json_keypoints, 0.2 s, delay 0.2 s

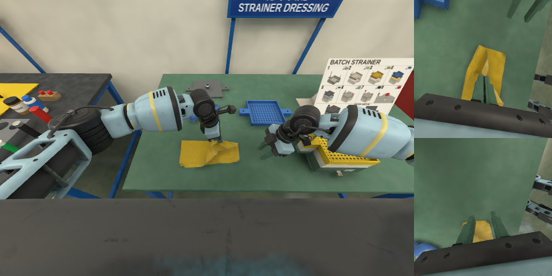R 433 -230 70, 1 29 -96, -100 -7 -3, 35. L 487 -55 89, 0 -35 -94, -100 -1 0, 2. Base. Head 0 54. Camera 149 0 572, 58 0 -81, 0 -100 0
{"right": {"points": [432.1, -265.7, 184.8, 460.4, -228.3, 70.9, 405.4, -232.4, 69.3]}, "left": {"points": [486.8, -13.8, 201.5, 476.2, -55.4, 88.9, 497.8, -55.3, 88.9]}, "base": [0.0, 0.0, 0.000], "head": [-0.001, 0.951]}

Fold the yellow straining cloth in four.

{"right": {"points": [432.1, -265.8, 184.8, 460.3, -228.4, 70.9, 405.4, -232.5, 69.3]}, "left": {"points": [489.9, -11.0, 202.1, 478.8, -52.5, 89.5, 501.6, -52.4, 89.5]}, "base": [-0.2, 0.0, 0.000], "head": [-0.003, 0.950]}
